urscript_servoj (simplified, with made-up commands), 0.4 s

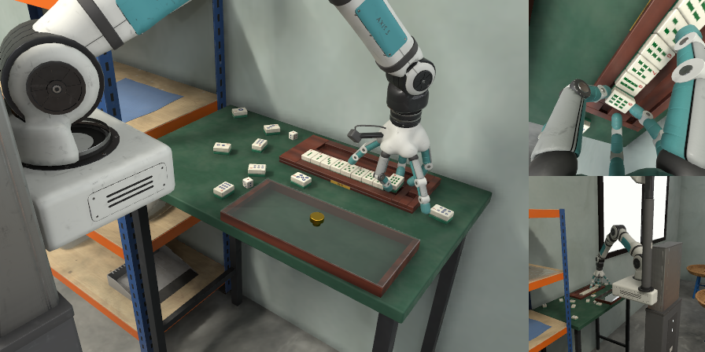R joints 21 54 83 5 37 -11, 664 -216 41, 12 1 -99, 97 -23 12, 40, tips 0 -28 146, 107 -35 134, 17 23 147, -16 22 146, -107 -35 134. Torso joints 697. Base. Camera -209 -632 612, 63 58 -52, 68 -73 1
servoj([0.3642, 0.9367, 1.4547, 0.0847, 0.6394, -0.1966])
rq_move(191)
set_thumb([0.000, -0.028, 0.146])
set_index([0.107, -0.035, 0.134])
set_middle([0.017, 0.023, 0.147])
set_ring([-0.016, 0.022, 0.146])
set_little([-0.107, -0.035, 0.134])
set_torso([0.697])
set_base([0.000, 0.000, 0.0000])

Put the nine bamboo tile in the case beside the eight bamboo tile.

servoj([0.3563, 0.9704, 1.4045, 0.0470, 0.7000, -0.1583])
rq_move(195)
set_thumb([0.000, -0.027, 0.146])
set_index([0.106, -0.035, 0.134])
set_middle([0.017, 0.022, 0.146])
set_little([-0.107, -0.035, 0.133])
